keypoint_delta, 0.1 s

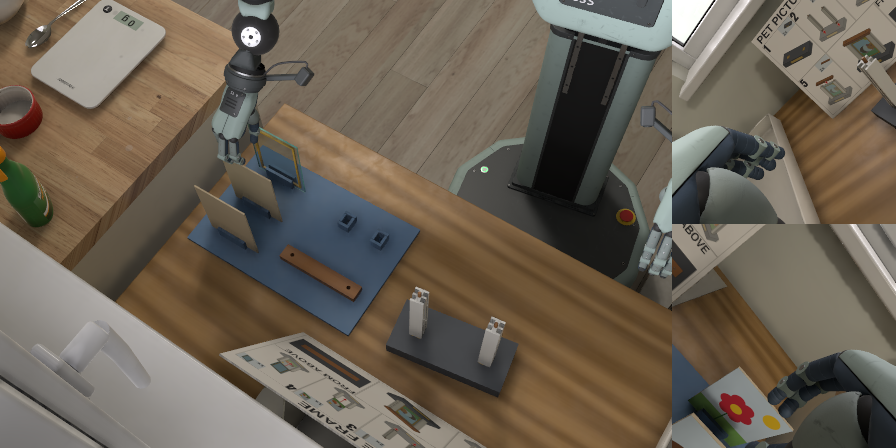R -229 1078 717, 0 100 0, -54 0 -84, 31, tips 13 18 105, 20 61 106, 5 61 106, -8 34 55. L 365 1008 498, 0 100 0, 42 0 91, 81, tips 13 10 103, 18 -89 104, 3 -89 105, -11 -90 102. Base. Camera 1311, -7 88 47, 100 8 0

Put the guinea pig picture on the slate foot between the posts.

R488534510499500501499500501t500500500i500500500m500500500r500500500 L500500499500500501500500501 B500500500
